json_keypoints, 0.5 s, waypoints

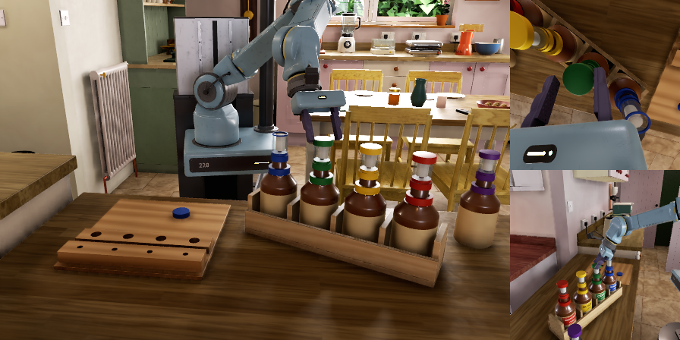R 658 161 236, 56 7 -82, 14 -99 1, 48. Base. Camera 1453 -63 464, -93 13 -35, 13 99 1
{"arm": {"points": [590.2, 151.8, 334.3, 653.0, 194.5, 235.4, 662.8, 126.9, 235.9]}, "base": [0.0, 0.0, 0.000]}

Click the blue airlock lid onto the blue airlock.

{"arm": {"points": [550.1, 107.1, 364.3, 612.1, 149.2, 264.5, 621.9, 81.6, 265.5]}, "base": [-0.4, 0.1, 0.000]}
